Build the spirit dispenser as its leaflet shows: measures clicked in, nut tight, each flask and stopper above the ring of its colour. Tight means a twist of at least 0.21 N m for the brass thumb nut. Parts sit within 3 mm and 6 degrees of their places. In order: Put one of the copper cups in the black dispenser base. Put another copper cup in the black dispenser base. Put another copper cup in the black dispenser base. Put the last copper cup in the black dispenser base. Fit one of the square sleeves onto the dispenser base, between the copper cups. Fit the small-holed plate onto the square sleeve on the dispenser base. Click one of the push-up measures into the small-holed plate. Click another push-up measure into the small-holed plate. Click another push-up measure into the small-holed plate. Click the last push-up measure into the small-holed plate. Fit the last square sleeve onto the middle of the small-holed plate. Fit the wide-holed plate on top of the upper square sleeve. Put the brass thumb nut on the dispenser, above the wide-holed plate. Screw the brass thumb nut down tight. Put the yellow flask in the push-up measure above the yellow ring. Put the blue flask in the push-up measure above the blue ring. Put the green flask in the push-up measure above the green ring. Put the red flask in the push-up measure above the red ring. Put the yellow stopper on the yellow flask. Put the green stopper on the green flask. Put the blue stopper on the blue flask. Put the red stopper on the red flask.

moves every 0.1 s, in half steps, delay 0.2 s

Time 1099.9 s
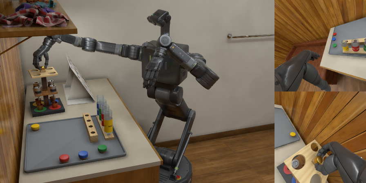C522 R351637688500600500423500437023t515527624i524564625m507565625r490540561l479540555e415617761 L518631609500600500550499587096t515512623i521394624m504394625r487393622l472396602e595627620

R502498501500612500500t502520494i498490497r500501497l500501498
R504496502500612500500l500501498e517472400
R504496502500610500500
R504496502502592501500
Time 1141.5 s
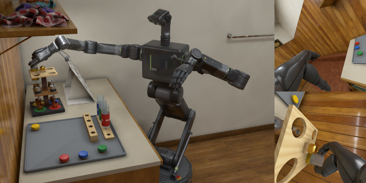C522 R337633693423557529466502406039t515519624i524573626m506573625r489543556l478542551e415624769 L549630592475587457543550575096t515512623i521394624m504394625r487393622l472396602e643635637

Rt500499500i500501500m500501500
R502500501t500499500
R502498501t500499500i500502500m500502500
R502496501500498500500t501498500i500503500m500502500
R502494501t501495500i500506500m500506500r500499502l500499501
Rt500492500i500510500m500510500r501497503l501498504
Rt500494500i500508500r500498506l501499503
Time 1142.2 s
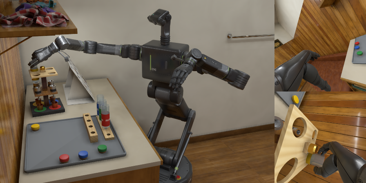C522 R337634693423558528467502406046t515515625i524576625m506576626r489543556l478542551e415624769 L549631592475587457543550575096t515512623i521394624m504394625r487393622l472396602e643635637

Rr500499504l501499505
Ri500501500m500501500r500500503
R502482501r500500502l500500503
R502458501r500500502l500500502e498484490
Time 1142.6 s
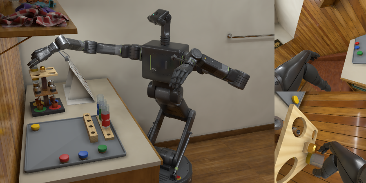C522 R337633693423558528467502406061t515509625i524585625m506585626r490540561l478540556e415624769 L549630592475587457543550575096t515512623i521394624m504394625r487393622l472396602e643635637

R522446489500494500500r500500502e500482496
R554456470500482500500r500500502e502486505
R584478454502470501500r500500502
R594492448499466502500r500500502l501499501
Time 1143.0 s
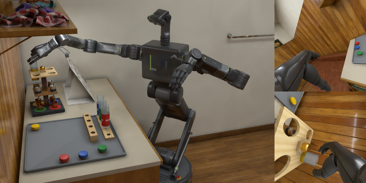C522 R340626692423558526470502405061t515508625i524585625m506585626r490540564l478540558e415622768 L549631592475587457543550575096t515512623i521394624m504394625r487393622l472396602e643635637

R596504447499466502500
R597508445500466500500
R599512446500464500500
R598514448500464500500
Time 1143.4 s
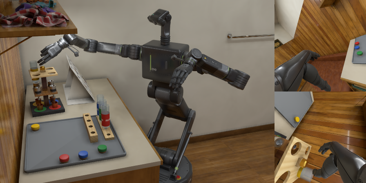C522 R358625681418556507492502400061t515508625i524585625m506585626r490540566l479539559e416622771 L549630592475587457543550575096t515512623i521394624m504394625r487393622l472396602e643635637

R597516450500464500500
R599518451498464499500e499500502
R600522453498464499500e500498504
R600526458498464499500
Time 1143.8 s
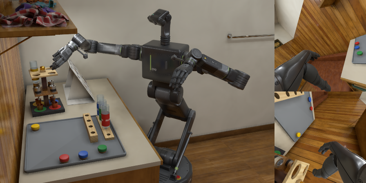C522 R377628669418556487517502401061t515508625i524585625m506585626r490540566l479539559e416623772 L549631592475587457543550575096t515512623i521394624m504394625r487393622l472396602e643635637

R598528464500464500500
R599532467499462502500
R600538474498462499500
R599542480498462499500
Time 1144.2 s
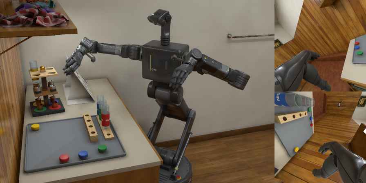C522 R400635659425555464544502410061t515508625i524585625m506585626r490540566l479539559e416624772 L549630592475587457543550575096t515512623i521394624m504394625r487393622l472396602e643635637

R600544483498462499500
R599546485500462500500
R598548487500462500500
R596548486498462499500
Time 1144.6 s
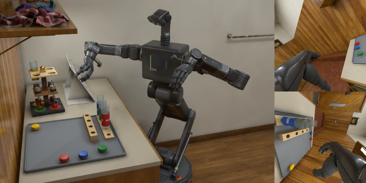C522 R418642655435555448563501422061t515508625i524585625m506585626r490540566l479539559e416626772 L549630592475587457543550575096t515512623i521394624m504394625r487393622l472396602e643635637

R593550486498462499500e498506487
R586550487498464499500
R572544489498468499500
R552536492500476500500
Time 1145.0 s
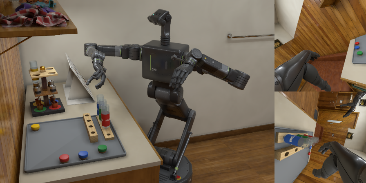C522 R437653652450555433581501441061t515508625i524585626m506585626r490540566l479539559e415629770 L549630592475587457543550575096t515512623i521394624m504394625r487393622l472396602e643635637

R528520494500484500500
R513510498
R503504499
hold
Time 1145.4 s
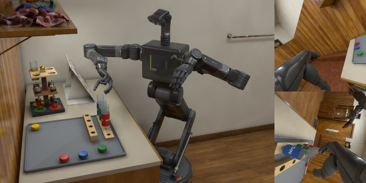C522 R447659650461554425589500454061t515508625i524585626m506585626r490540566l479539559e415630767 L549631592475587457543550575096t515512623i521394624m504394625r487393622l472396602e643635637

R499500502
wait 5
R499498502
hold
hold
hold
R498516499t500502500i500499500m500499500
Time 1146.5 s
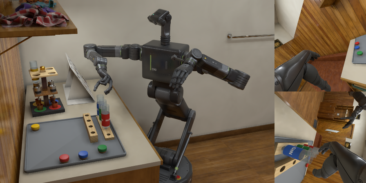C522 R447659650461554425589500454061t515508625i524585626m506585626r490540566l479539559e415630767 L549631592475587457543550575096t515512623i521394624m504394625r487393622l472396602e643635637

R498534499t500509500i500496500m500495499r500500498l500500499
R498546499t500503500i500499500m500498500r500501500l501500500
R500542500t500499500l500500501
R500534500i500501500m500502500r500500501l500500501
R501526503
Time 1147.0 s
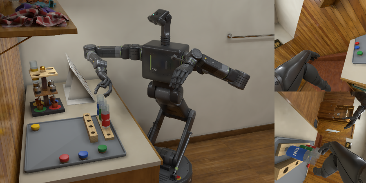C522 R447665649461555426589500454053t515514625i524582626m506582625r490540565l479539559e415632767 L549631592475587457543550575096t515512623i521394624m504394625r487393622l472396602e643635637

hold
R499504502
hold
hold
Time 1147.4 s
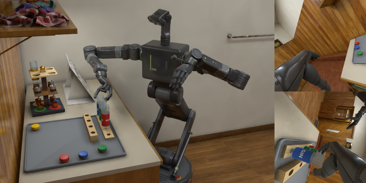C522 R447671649461554425589500454058t515510625i524583626m506584625r490540566l479539560e415634767 L549631592475587457543550575096t515512623i521394624m504394625r487393622l472396602e643635637

hold
R502498501t500505500i500495500m500495500
hold
Rt500505500i500495500m500495500
Rt500504500i500495500m500495500
Rt500504500i500495500m500495500
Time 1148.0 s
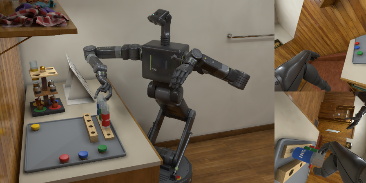C522 R447671649461554425589500454050t515514625i524579626m506579625r490540566l479539560e415634767 L549631592475587457543550575096t515512623i521394624m504394625r487393622l472396602e643635637

Rt500504500i500495500m500495500
Rt500504500i500494500m500495500
Ri500498500m500499500
Rt500512498i499495499m500496499r500500498l500500498
Rt501521496i499492498m500493498r500500497l501500497
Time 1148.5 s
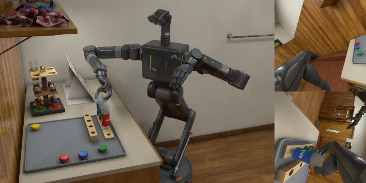C522 R447671649461554425589500454042t515517625i524574626m506574625r490540566l479539560e415634767 L549631592475587457543550575096t515512623i521394624m504394625r487393622l472396602e643635637

Rt502522495i499489498m500491497r500500497
Rt502523494i499487497m500488496r500500497l501501497
Rr500500497
Rr500500497l500500498
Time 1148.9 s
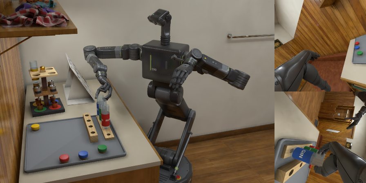C522 R447671649461554425589500454039t515519624i524574626m506574625r490540564l479539557e415634767 L549631592475587457543550575096t515512623i521394624m504394625r487393622l472396602e643635637

Rr500500497l500500498
R500494500
R500470500r500501497l500501498
R497440501
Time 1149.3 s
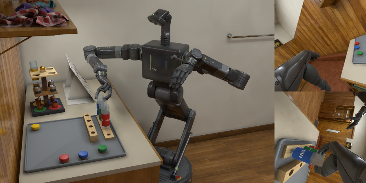C522 R447671649461554425589500454039t515519624i524573625m506573625r490540560l479540555e415634767 L549631592475587457543550575096t515512623i521394624m504394625r487393622l472396602e643635637

R489410503
R478394507r500501499l500501498
R464390512
R453390516
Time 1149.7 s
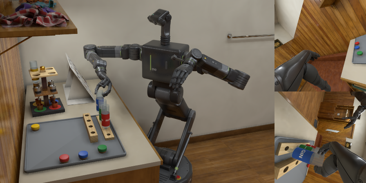C522 R446661649461554425589500454039t515519624i524573625m506573625r490541558l479541553e415631767 L549631592475587457543550575096t515512623i521394624m504394625r487393622l472396602e643635637

R445394523m499489497r499501499
R440398527
R436406534e505482525
R434410539498500499500e504484522
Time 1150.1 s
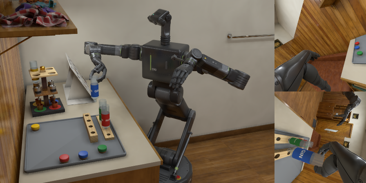C522 R437639652461554425589500454039t515519624i524573625m506573625r490542557l478542551e416626771 L549631592475587457543550575096t515512623i521394624m504394625r487393622l472396602e643635637

R429418548e505490525
R425428555e508494523
R421434560e508492523
R416444564
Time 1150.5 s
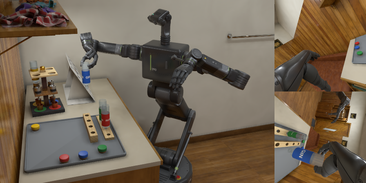C522 R424622660462554425589500454039t515519624i524573625m506573625r490542556l478542551e417623776 L549631592475587457543549575096t515512623i521394624m504394625r487393622l472396602e643635637

R412454567
R411462568501500498500
R410468567
R407474568
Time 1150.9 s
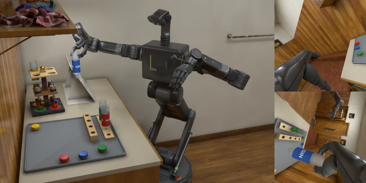C522 R405610675462554425589499454039t515519624i524573625m506573625r490542556l478542551e418622782 L549630592475587457543550575096t515512623i521394624m504394625r487393622l472396602e643635637

R405478567
R404482565
R402486561e497482476
R401488558e496474466
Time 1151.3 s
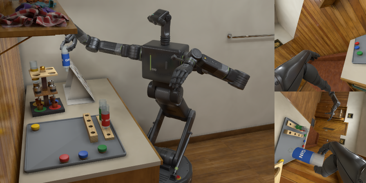C522 R388605687463554425589499455039t515519624i524573625m506573625r490542556l478542551e418622781 L549630592475587457543550575096t515512623i521394624m504394625r487393622l472396602e643635637

R405492556e496468457
R411496548
R428502537
R451504524
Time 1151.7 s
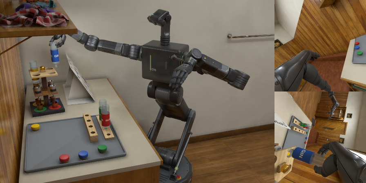C522 R368603699463554424589498455039t515519624i524573625m506573625r490542556l478542551e417617775 L549630592475587457543550575096t515512623i521394624m504394625r487393622l472396602e643635637

R476504512502502501500
R494502503
hold
R503498499
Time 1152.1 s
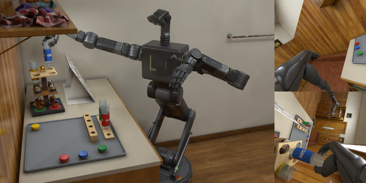C522 R357605705463554425589498455039t515519624i524573625m506573625r490542556l478542551e417610765 L548630592475587457543550575096t515512623i521394624m504394625r487393622l472396602e643635637

hold
hold
hold
hold
R505496498
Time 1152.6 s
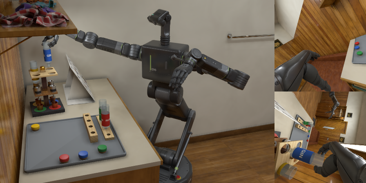C522 R357605705463555425589498454039t515519624i524573625m506573625r490542556l478542551e417611765 L549630592475587457543550575096t515512623i521394624m504394625r487393622l472396602e643635637

hold
hold
R503496499
hold
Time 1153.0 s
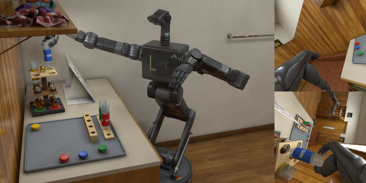C522 R357605705462555425589498454039t515519624i524573625m506573625r490542556l478542551e417611766 L549630592475587457543550575096t515512623i521394624m504394625r487393622l472396602e643635637

hold
R503504499
R502512501502500501500
R502516501
R504516502
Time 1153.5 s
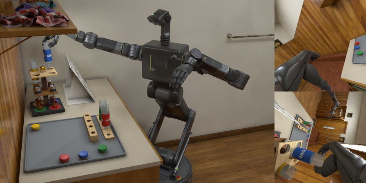C522 R357606705462555425589499454039t515519624i524573625m506573625r490542556l478542551e417612766 L549630592475587457543550575096t515512623i521394624m504394625r487393622l472396602e643635637

R504516502
R503518499
R503518499
R503522499
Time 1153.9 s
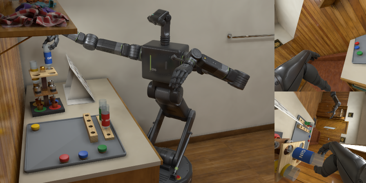C522 R357609705462555426589499454039t515519624i524573625m506573625r490542556l478542551e416614768 L549630592475587457543550575096t515512623i521394624m504394625r487393622l472396602e643635637

R504520500
R504522500
R503526499
R503534499
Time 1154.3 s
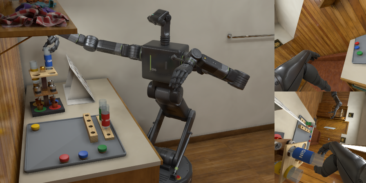C522 R357614705462555426589499454039t515519624i524573625m506573625r490542556l478542551e416618771 L549630592475587457543550575096t515512623i521394624m504394625r487393622l472396602e643635637

R504544500
R504550500
R502546501
R503536499
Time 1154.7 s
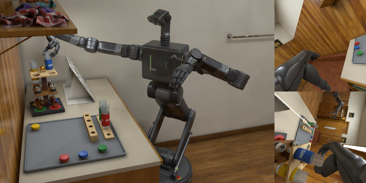C522 R357622705462555426589499454039t515519624i524573625m506573625r490542556l478542551e417622775 L549630592475587457543550575096t515512623i521394624m504394625r487393622l472396602e643635637

R504526500
R504520500
R503516499
R503516499
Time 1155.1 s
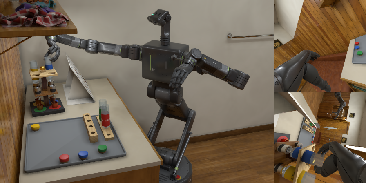C522 R357630705462555426589499454039t515519624i524573625m506573625r490542556l478542551e417625779 L549630592475587457543550575096t515512623i521394624m504394625r487393622l472396602e643635637

R503516499
R503514499
R503506499
hold
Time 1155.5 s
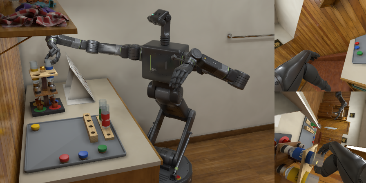C522 R358634705462555425589499454039t515519624i524573625m506573625r490542556l478542551e418626781 L549630592475587457543550575096t515512623i521394624m504394625r487393622l472396602e643635637

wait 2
Rt501511498i499494499m500494498
Rt501500500i500499500m500499500
R500500500500498500500t500499500i500501500m500501500
Rt500499500i500502500m500502500
R501496498t500499500i500503500m500503500
Rt500498500i500503500m500503500
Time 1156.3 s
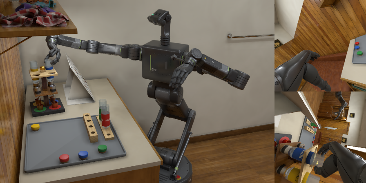C522 R358634705463555425589499455042t514517624i524574625m506574625r490542556l478542551e418627781 L549630592475587457543550575096t515512623i521394624m504394625r487393622l472396602e643635637

Rt501493500i500508500m500508500r500500503l500499503
Rt501493500i500508500m500508500r500499504
Rr501497505l501498506
Ri500503500r500499505
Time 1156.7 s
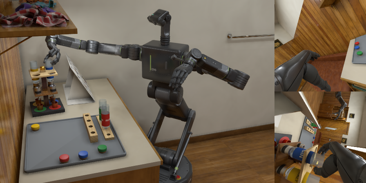C522 R357634705463555425589499455053t515512624i524580626m506580625r490542558l478541552e418626780 L549630592475587457543550575096t515512623i521394624m504394625r487393622l472396602e643635637

Rr500500504l500500503
R503482499r500501503l500500502
R503456499r500500502l500500502e498484492
R512438482r500500502
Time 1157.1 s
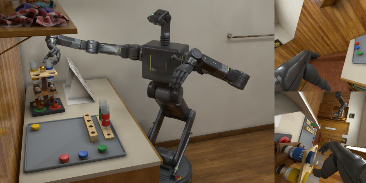C522 R357634705463555425589499455060t515509624i524585626m506584625r490540563l479539557e418626780 L549630592475587457543550575096t515512623i521394624m504394625r487393622l472396602e643635637

R531438451
R549452424
R562468409
R569486410
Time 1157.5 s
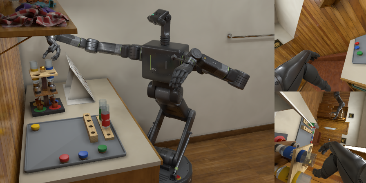C522 R360624701463555425589499455061t515509624i524585626m506584625r490540566l478539559e417623777 L549630592475587457543550575096t515512623i521394624m504394625r487393622l472396602e643635637

R576498409
R579510415e499506502
R585520421e502506505
R588526429e500504504
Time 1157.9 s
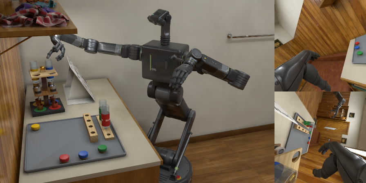C522 R373621683463555425589499455061t515509624i524585626m506584625r490541566l478539559e417624775 L549630592475587457543550575096t515512623i521394624m504394625r487393622l472396602e643635637

R589532434
R590538442500500500500
R593546445
R595548449
